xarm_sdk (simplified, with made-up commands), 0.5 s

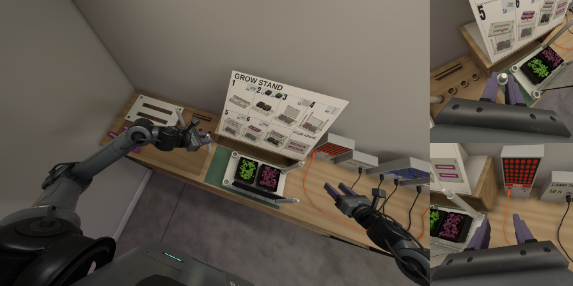R 437 -428 205, 66 24 -71, 34 -94 0, 50. L 449 141 233, 51 -49 -71, -70 -72 0, 21. Base. Head 20 69. Camera 213 19 854, 34 12 -93, 34 -94 0
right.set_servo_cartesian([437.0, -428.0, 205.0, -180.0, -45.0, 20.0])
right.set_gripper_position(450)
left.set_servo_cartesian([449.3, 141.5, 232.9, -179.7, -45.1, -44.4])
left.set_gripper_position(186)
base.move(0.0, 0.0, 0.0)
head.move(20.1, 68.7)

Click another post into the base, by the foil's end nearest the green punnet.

right.set_servo_cartesian([437.1, -428.2, 205.1, -180.0, -45.0, 20.0])
left.set_servo_cartesian([373.4, 49.4, 235.4, -180.2, -45.2, -64.8])
left.set_gripper_position(3)
base.move(0.0, -0.1, 0.0)
